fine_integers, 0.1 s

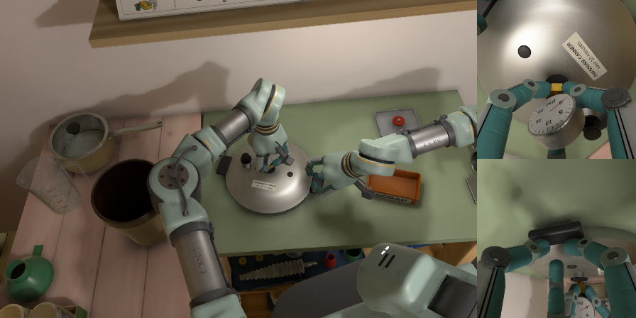R 494 -94 40, 46 32 -83, -16 95 28, 19, tips 0 -17 146, 15 9 146, -15 9 147. L 564 9 70, 0 0 -100, -67 74 0, 14, tips 0 15 145, 12 -7 146, -14 -8 146. Base. Camera -18 187 962, 57 -10 -82, -31 -95 -10
49373,-9442,3983,-1209,26021,4255,1869,0,-1684,14611,1506,918,14646,-1530,862,14676,56436,854,6958,-11272,29321,78,1417,0,1478,14500,1230,-739,14589,-1406,-789,14597,0,0,0

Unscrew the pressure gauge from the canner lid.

49338,-9512,3600,-1171,26088,4268,2304,0,-2309,14897,1513,937,14643,-1562,866,14633,56437,853,7002,-13208,28529,-31,2635,0,-1289,12629,-2235,1266,11410,2118,1374,11404,-1,7,3
